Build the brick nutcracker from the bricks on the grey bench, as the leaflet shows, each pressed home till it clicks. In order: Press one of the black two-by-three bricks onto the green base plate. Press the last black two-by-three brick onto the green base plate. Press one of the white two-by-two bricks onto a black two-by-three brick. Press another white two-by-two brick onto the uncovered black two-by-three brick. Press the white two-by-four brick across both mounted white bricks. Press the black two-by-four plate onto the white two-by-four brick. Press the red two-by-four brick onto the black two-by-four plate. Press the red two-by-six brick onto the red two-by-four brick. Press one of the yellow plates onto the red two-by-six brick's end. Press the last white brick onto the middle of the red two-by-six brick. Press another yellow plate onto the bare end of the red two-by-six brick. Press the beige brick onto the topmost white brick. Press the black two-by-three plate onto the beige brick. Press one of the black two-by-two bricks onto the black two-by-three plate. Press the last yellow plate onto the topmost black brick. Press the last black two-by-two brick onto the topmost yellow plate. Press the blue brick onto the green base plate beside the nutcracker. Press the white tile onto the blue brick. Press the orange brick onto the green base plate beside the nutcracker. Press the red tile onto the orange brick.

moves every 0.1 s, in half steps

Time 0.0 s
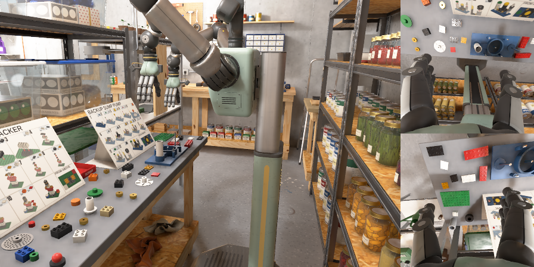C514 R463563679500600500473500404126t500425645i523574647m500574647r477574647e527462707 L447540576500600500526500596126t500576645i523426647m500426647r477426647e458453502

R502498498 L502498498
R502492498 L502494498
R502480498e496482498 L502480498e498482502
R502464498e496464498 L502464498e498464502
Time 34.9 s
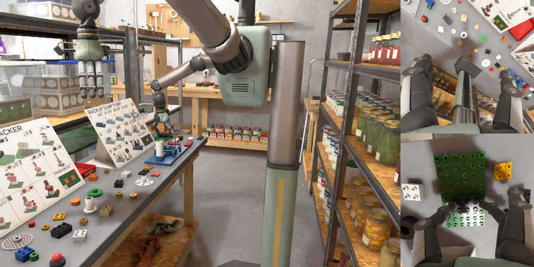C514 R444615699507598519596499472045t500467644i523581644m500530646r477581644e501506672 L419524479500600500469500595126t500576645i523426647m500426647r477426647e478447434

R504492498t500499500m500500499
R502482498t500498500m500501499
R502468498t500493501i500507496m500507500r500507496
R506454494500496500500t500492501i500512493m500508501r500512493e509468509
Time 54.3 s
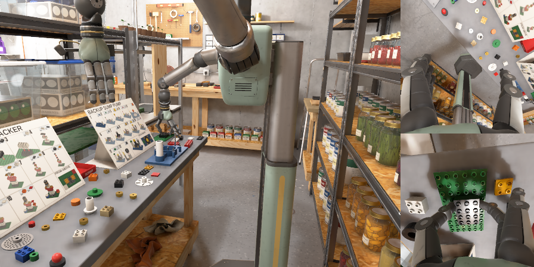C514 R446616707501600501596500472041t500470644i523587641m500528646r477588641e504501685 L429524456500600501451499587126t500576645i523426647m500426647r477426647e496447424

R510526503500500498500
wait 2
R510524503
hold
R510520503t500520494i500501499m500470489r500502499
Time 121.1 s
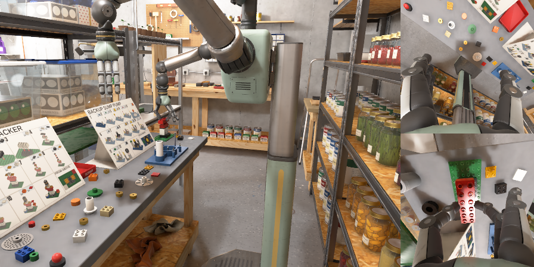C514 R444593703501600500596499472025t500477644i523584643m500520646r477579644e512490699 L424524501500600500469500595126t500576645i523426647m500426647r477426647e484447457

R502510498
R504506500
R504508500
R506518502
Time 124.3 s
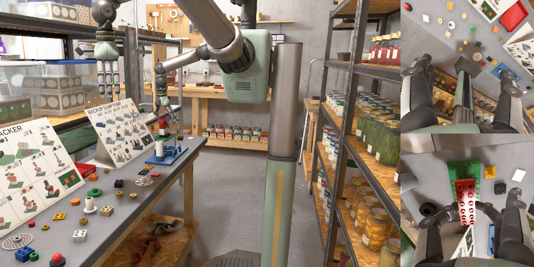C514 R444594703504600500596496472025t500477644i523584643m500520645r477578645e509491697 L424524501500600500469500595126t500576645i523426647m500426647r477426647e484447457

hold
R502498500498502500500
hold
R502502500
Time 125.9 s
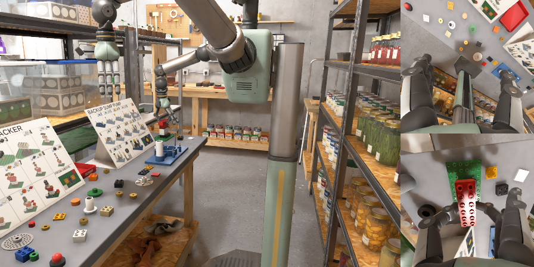C514 R444597703504600499596496471025t500478643i523584643m500520644r477578645e508494696 L425524501500600501469499595126t500576645i523426647m500426647r477426647e484447458

R506514502t500512496i500502499m500481494
R502494500500500500500t500501500i500501500m500499501
R502494498t500500499m500500501
R504494500t500499500
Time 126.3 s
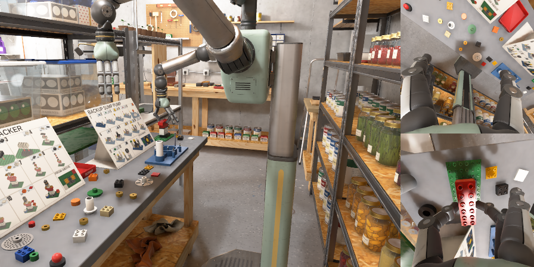C514 R444596703505600499596495471029t500476643i523585643m500522646r477578645e508493696 L424524502500600500469500595126t500576645i523426647m500426647r477426647e484447458

Ri500499500m500499499
R504494498t500499500i500501500m500500499r500502499
R502492498t500496500i500502499m500505499r500505498
R500490498t500495500i500501500
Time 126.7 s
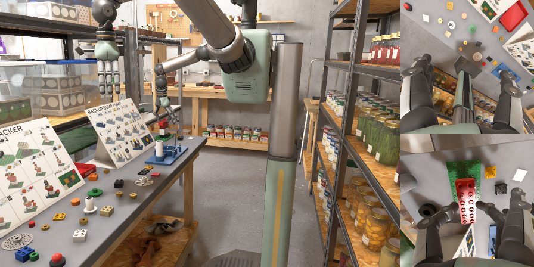C514 R444595703504600499596496471033t500473644i523586642m500524645r477581644e509492697 L424523501500600500469500595126t500576645i523426647m500426647r477426647e484447457

R502486500t500497500i500502499m500504500
R502482500t500497501i500509494m500503501r500510494
R502482500i500507495r500511493
R504486498t500498501i500511492m500502501r500511493
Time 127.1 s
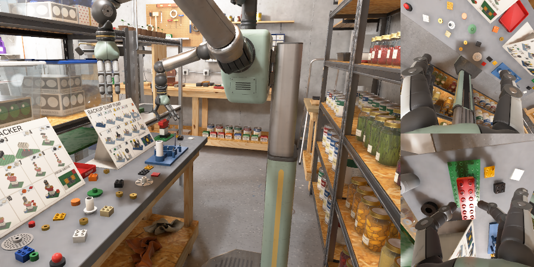C514 R444592703504600499596496471040t500470644i523591639m500528646r477589640e509491697 L424523501500600500469500595126t500576645i523426647m500426647r477426647e484447457

R504490498i500507495m500502501r500510493
R502494500r500508493
Rt500499500i500504496
Ri500505495r500504496
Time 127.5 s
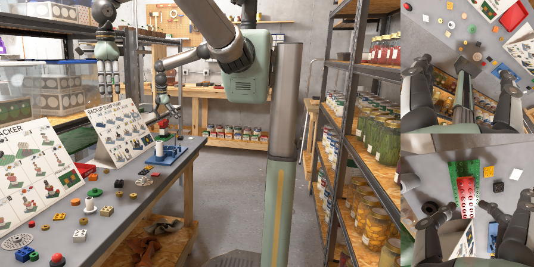C514 R444591703505600499596495471043t500469645i523598633m500529646r477597634e509490697 L424524501500600500469500595126t500576645i523426647m500426647r477426647e484447457

Ri500505495r500504497
hold
Rm500501500
Rt500493503m500507502r500504496
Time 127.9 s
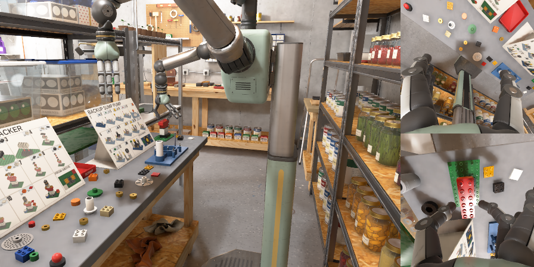C514 R444591703505600499596495471044t500468645i523602629m500530647r477599632e509490697 L424524501500600500469500595126t500576645i523426647m500426647r477426647e484447457

Rt500479505m500521504
Rt500465502m500535502r500504496
Rt500465499m500534499r500502498
Rt500472496m500525496
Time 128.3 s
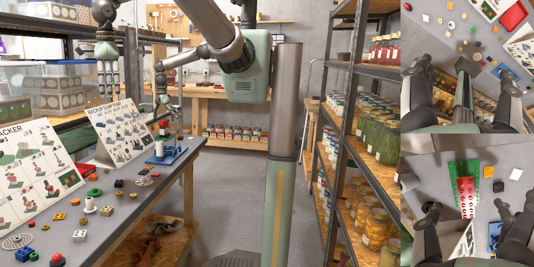C514 R444591703505600499596495471103t500440649i523602629m500561650r477599632e509490697 L424524501500600500469500595126t500576645i523426647m500426647r477426647e484447457

Rt500484496
hold
Rr500502498
R502496498t500500499m500499500r500505496
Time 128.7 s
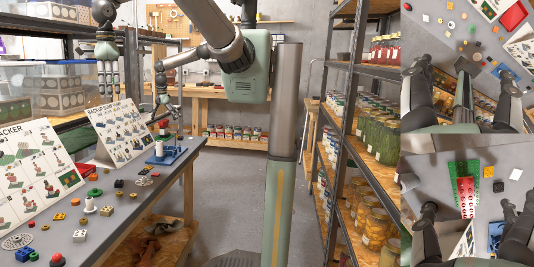C514 R444591703505600499596495471126t500426645i523602629m500573647r477597634e509490697 L424524501500600500469500595126t500576645i523426647m500426647r477426647e484447457

R502484494500496500500t500504500m500495500
R503474484500490500500t500507500m500492500
R504472466498482500500t500509500m500490500e498480496
R502474448498474500500t500510499m500490499e493476492
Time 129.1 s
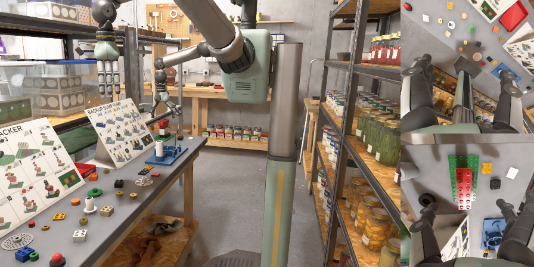C514 R444586698505600499598495481112t500434646i523602629m500563647r477601630e510487697 L424524501500600500469500595126t500576645i523426647m500426647r477426647e484447457

R501476426498464500500t500509499m500489499
R499482406498454500500t500507499m500489499
R500488392498444500500t500506500m500489500
R500490388496438500500t500506500m500489500
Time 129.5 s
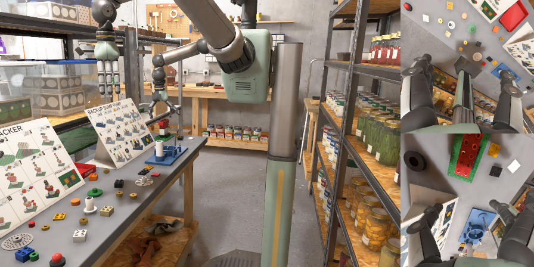C514 R444583676504600500598496519090t500442645i523602629m500550646r477601630e508483695 L424524501500600500469500595126t500576645i523426647m500426647r477426647e484447457

R500492388496434498500t500507500m500489496
R500494392496434498500t500509500m500489491
R501498396496432498500t500509500m500489487e457484457
R501500400496432498500t500509497m500490488
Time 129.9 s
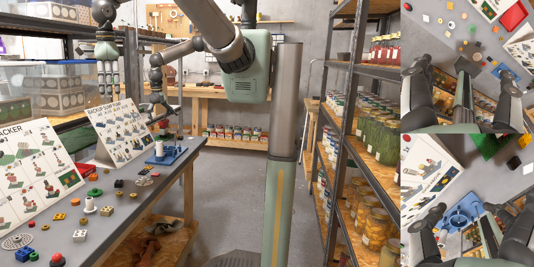C514 R444582653506600500576496565067t500451645i523602629m500535636r477601630e500480688 L424524501500600500469500595126t500576645i523426647m500426647r477426647e484447457

R499498400498432498500t500509494m500496493
R499498402498434496500t500509492m500496497
R501500404498434496500t500509489
R501504406498434498500t500510488
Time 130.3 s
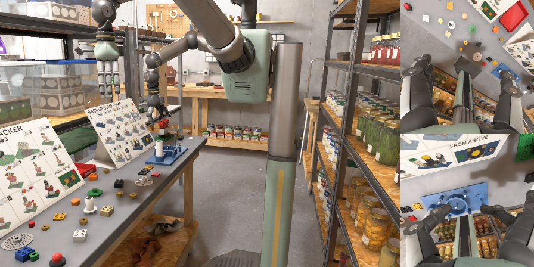C514 R444582631508600502533495594049t500463635i523602629m500530631r477601630e490477675 L424524501500600500469500595126t500576645i523426647m500426647r477426647e484447457

R499504406498434498500t500508494m500497499
R501504402498432496500t500505502i500499502m500489496r500499501
R501506404500434496500t500497502i500501500m500500499r500501499
R501510404500434496500t500499498m500503501
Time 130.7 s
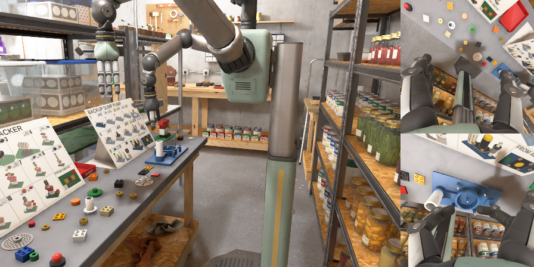C514 R444584609509599506482496598040t500467632i523603629m500525629r477601631e481476657 L424524501500600500469500595126t500576645i523426647m500426647r477426647e484447457

R501514402500434498500t500501496e469496398
R501518398500434498500r500502498e474498392
R501524398502434498500m500501500e478514387
R501534400502436498500e484524389
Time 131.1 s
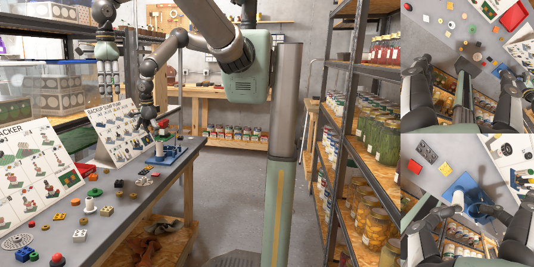C514 R444589586507599511436496576043t500469629i523603629m500529631r477601631e476477634 L424524501500600500469500595126t500576645i523426647m500426647r477426647e484447457

R502548412502442498500
R501562428500448500500
R501568452500458500500e498556438
R502566474500466500500e497562462
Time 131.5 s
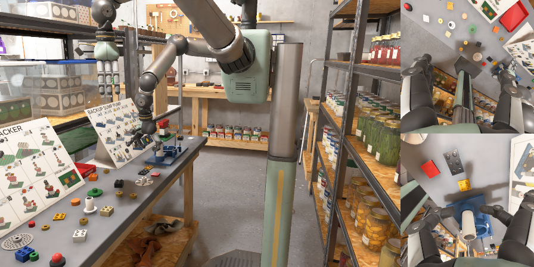C514 R444603572504599514412497548043t500469629i523603629m500529630r477601631e475486615 L424524501500600501469500595126t500576645i523426647m500426647r477426647e484447458

R503558490500474500500e500554474
R502544498500482502500e501540486
R502532500500490502500e500536494 Le498504502
R504518500e498528498
